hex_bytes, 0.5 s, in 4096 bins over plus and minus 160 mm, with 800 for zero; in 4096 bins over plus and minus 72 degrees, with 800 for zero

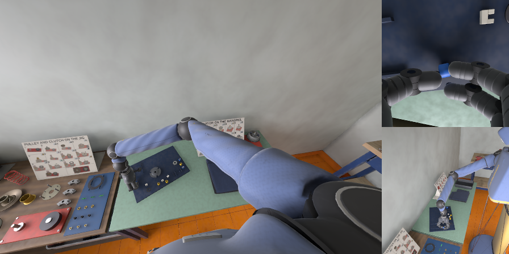R -406 934 386, 1 100 0, 37 0 -93, 5, tips 0 -16 158, 15 13 160, -15 9 159. Base. Camera 1733, 0 69 72, 100 0 0

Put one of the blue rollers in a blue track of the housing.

8007FB70C800800800FFF80080E8058007F07FD800800800800800800
